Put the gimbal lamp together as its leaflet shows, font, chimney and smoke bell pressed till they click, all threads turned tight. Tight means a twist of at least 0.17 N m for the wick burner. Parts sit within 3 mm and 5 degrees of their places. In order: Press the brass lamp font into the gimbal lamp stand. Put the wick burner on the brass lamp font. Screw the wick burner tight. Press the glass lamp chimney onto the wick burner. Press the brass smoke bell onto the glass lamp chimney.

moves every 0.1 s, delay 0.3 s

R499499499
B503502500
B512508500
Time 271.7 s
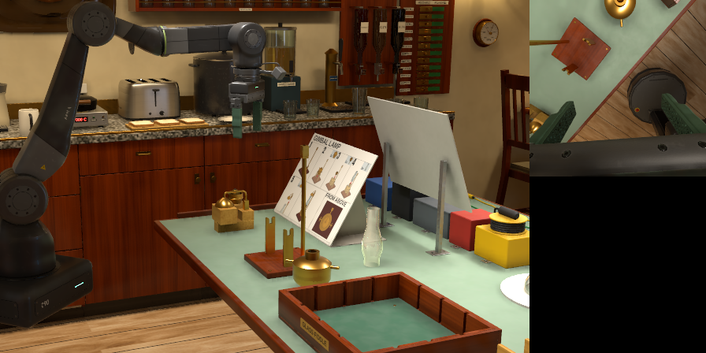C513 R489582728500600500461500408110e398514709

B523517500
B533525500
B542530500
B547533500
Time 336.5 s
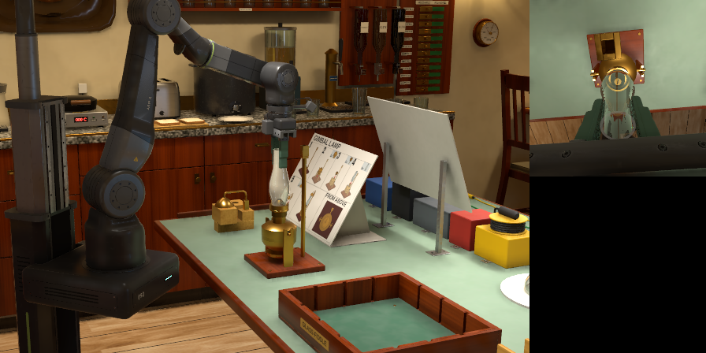C513 R510608754501600500538500407035e434508721

R499496499
hold
hold
R499499499
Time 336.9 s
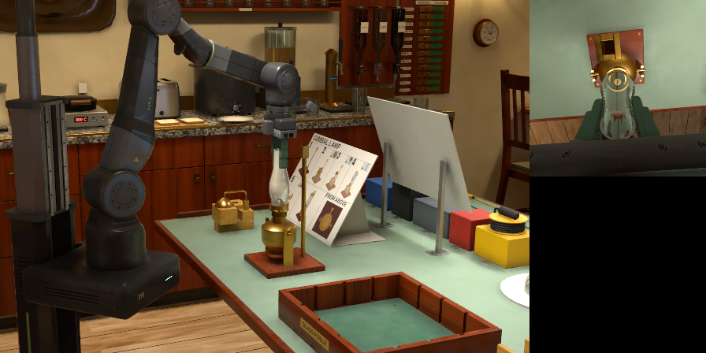C513 R510608754500600500538500407035e433508720

hold
hold
hold
R499499499500500500513
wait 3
R499496499
R500486499
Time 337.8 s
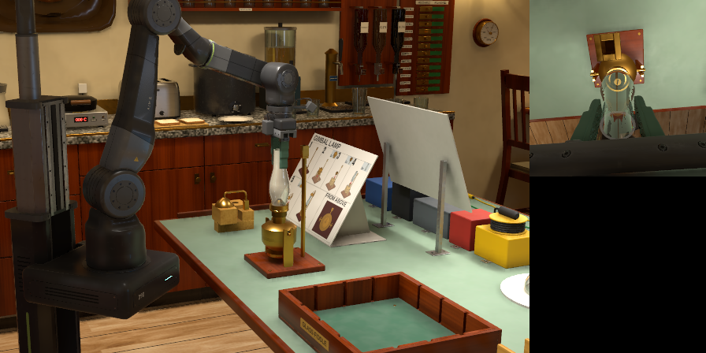C513 R510608754500600500538500407048e433508720

R501475501
R503467506
R503466514
R500472524
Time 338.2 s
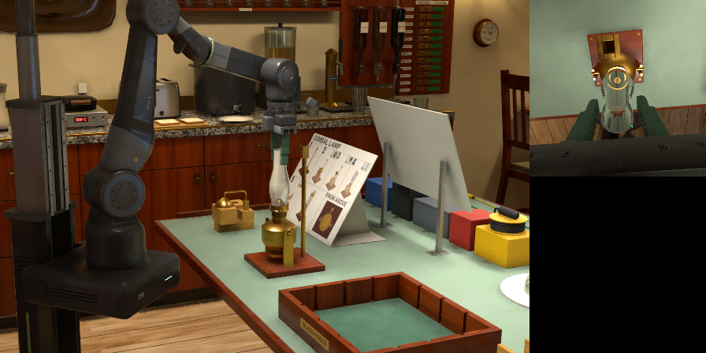C513 R510600754500600500537500407048e432508719

R496483535
R492494544
R488503548
R486509549
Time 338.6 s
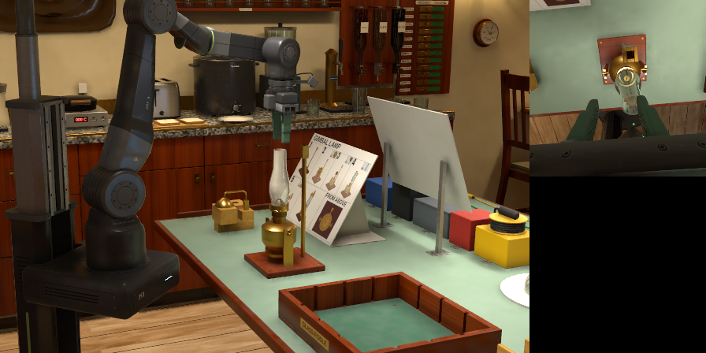C513 R510591764500600500537500407048e432508722

R486512548
R486514547
R485516546
R484518545
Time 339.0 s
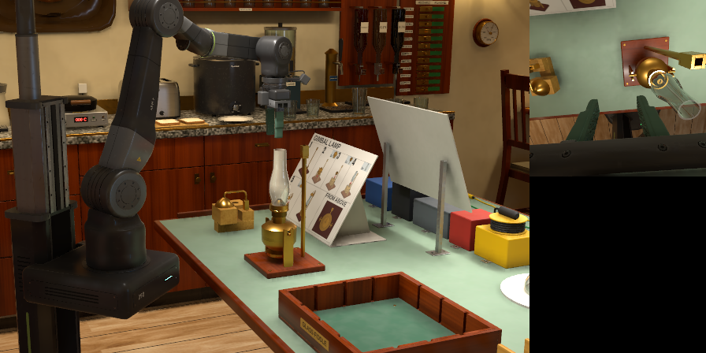C513 R505594788500600499538499407048e434511732

R485520544
R485522544
R485524543
R485525541
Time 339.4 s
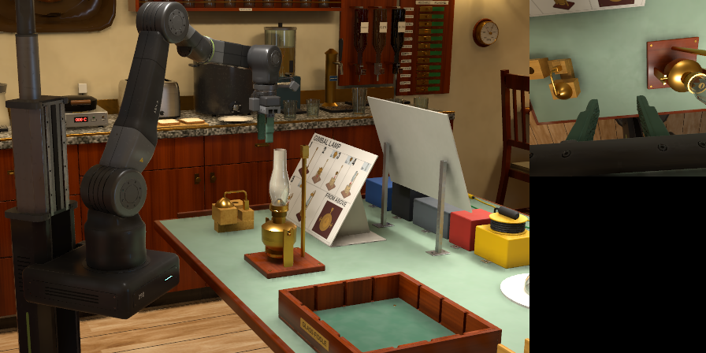C513 R499603808500600499537499407048e436516744

R485527540
R485531538
R485534535
R486537532
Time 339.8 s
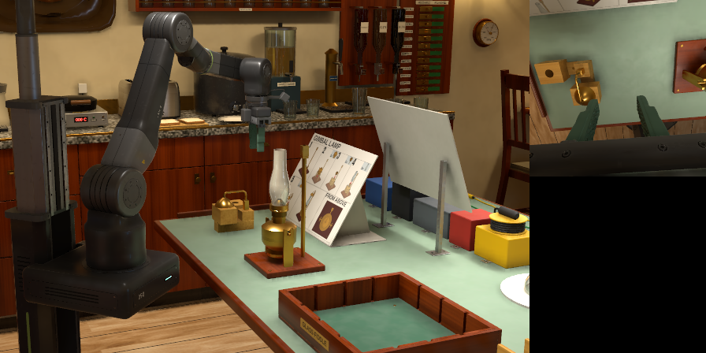C513 R493613825500600499537499407048e438523757

R488539528
R491540521
R493537513
R497528505
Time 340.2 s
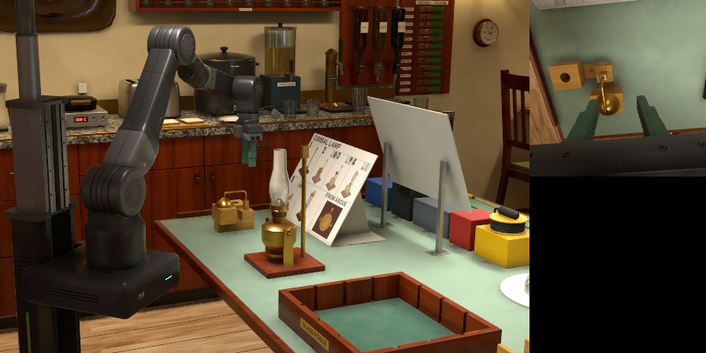C513 R487631841500600499538499407048e439532770

R499518500
R500508499
R500502499
hold
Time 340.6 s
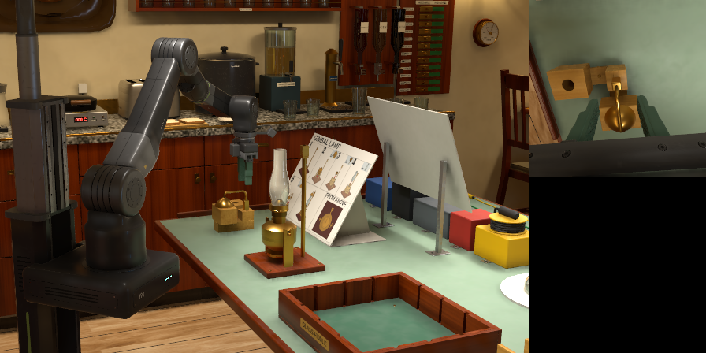C513 R486642843500600500537500407048e440538776

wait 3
R501499499
hold
hold
R500500498
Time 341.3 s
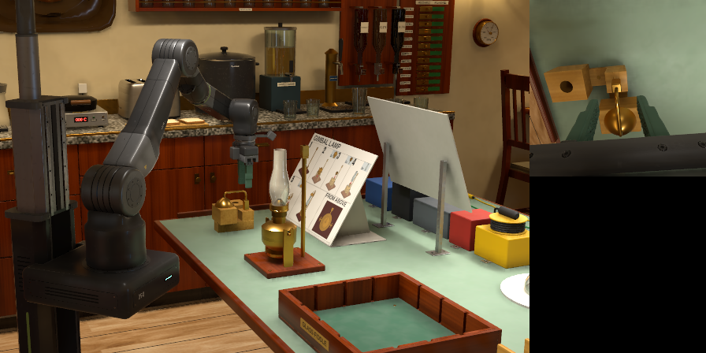C513 R486643843500600500538500407048e440539776

hold
hold
R500505500
R501512501
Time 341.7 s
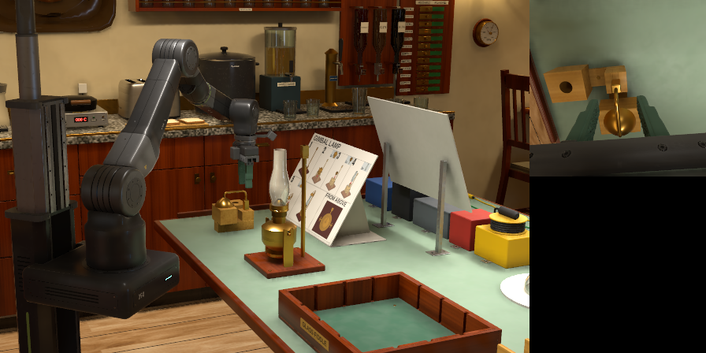C513 R486643843500600500538500407048e440539776

R501522501
R501529500
R500529499
R500525499
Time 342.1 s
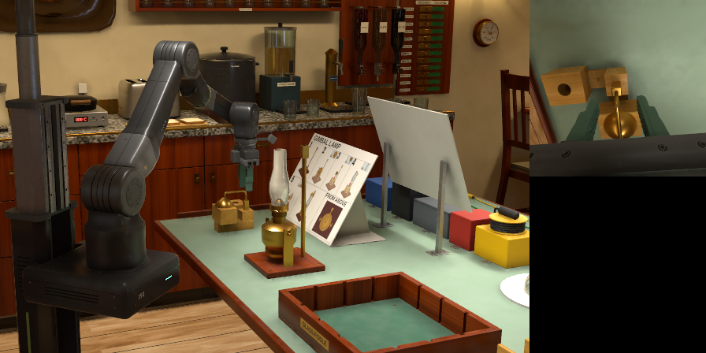C513 R486648844500600500538500407048e441541779

R500519499
R500514499
R500508499
hold
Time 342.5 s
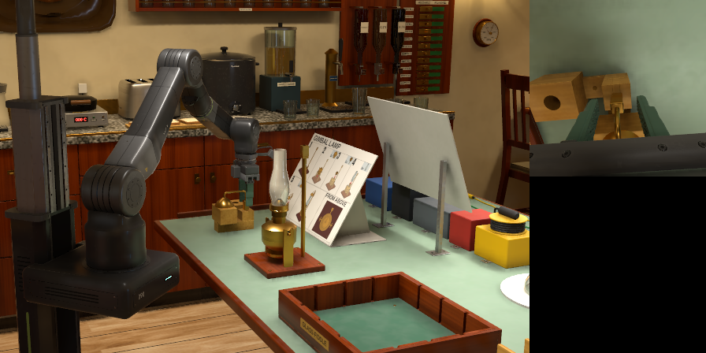C513 R486660844500600500538500407048e442546782

hold
R500499499500499500460
R500499499500499500460
R500499499500500500460
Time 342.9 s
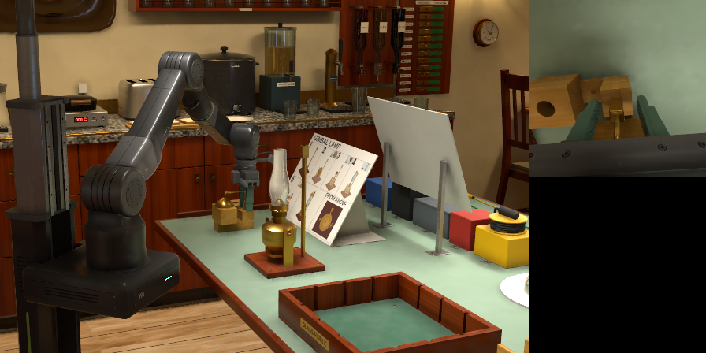C513 R486662844500600500538500407048e443547783

hold
hold
R500499499501500500474
hold
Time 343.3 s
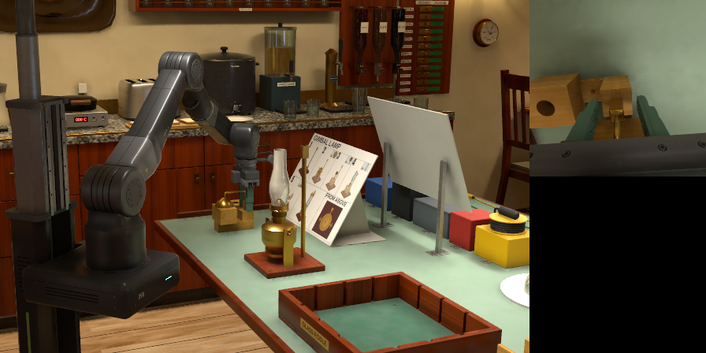C513 R486662844500600500538500408017e443547783

R500500499500500500500
hold
hold
R500490499
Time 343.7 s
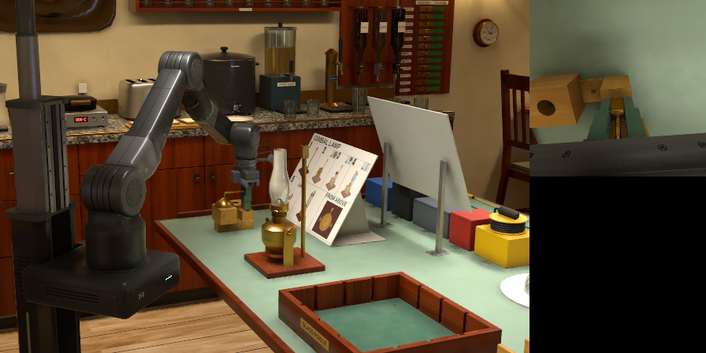C513 R486662844500600500538500408016e443547783

R500480499
R500468499
R501461497
R504455490
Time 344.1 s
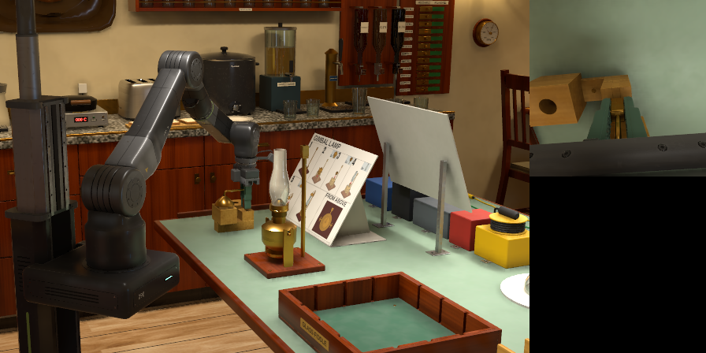C513 R486656844500600500538500408016e442545782

R508453483
R512454476
R514457471
R515459468
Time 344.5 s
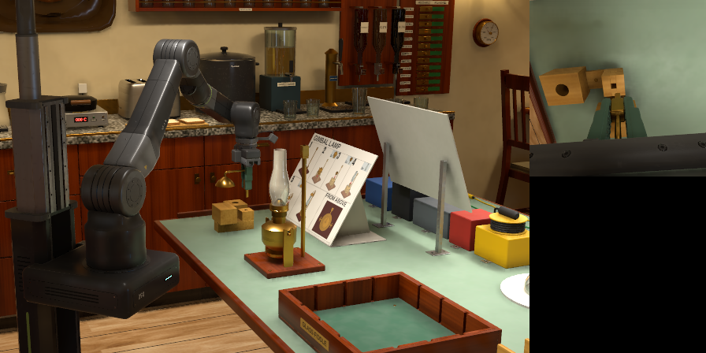C513 R489637839500600501538501408016e440536774

R516459467
R516460467
R516460467
R516461466
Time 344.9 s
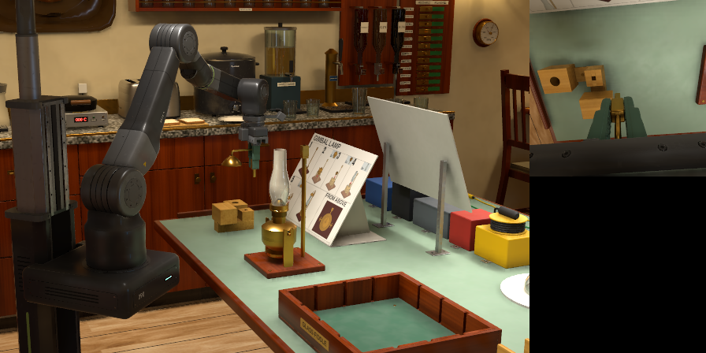C513 R494621827500600501538501408016e440526761

R516461466
R517462465
R517463465
R517464464
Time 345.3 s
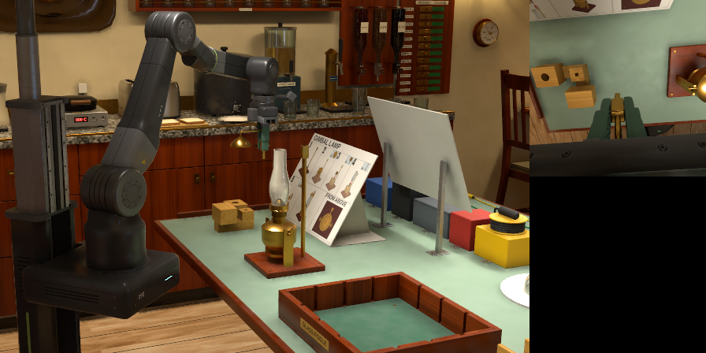C513 R502602811500600501538501408016e439519749

R518465463
R518466462
R519468461
R520472459
